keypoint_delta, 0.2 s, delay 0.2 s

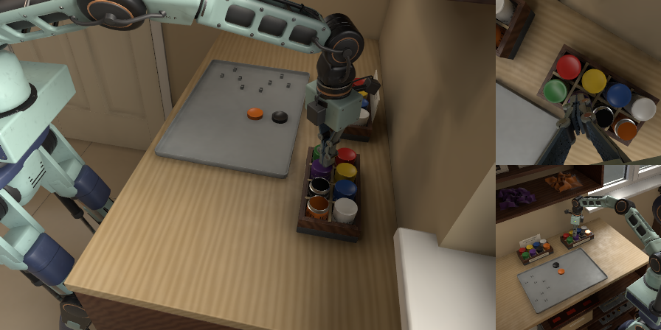R 189 546 605, 11 99 6, 55 -1 -84, 0. Base. Camera 637, 2 69 73, 100 -3 0

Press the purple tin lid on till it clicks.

R501516500496500504501500496 B500500500
